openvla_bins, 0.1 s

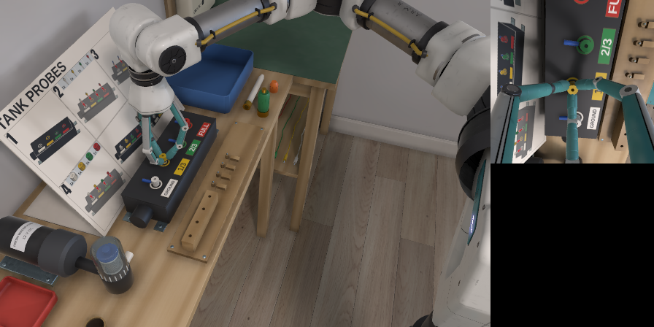R -177 -16 913, -1 68 73, 73 51 -46, 9, tips 0 -10 199, 10 5 200, -9 5 199. Base. Camera 741, 1 -68 -73

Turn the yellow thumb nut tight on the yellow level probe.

128 128 128 128 159 161 0 128 128 128 128 128 128 128 128 128 128 128 128
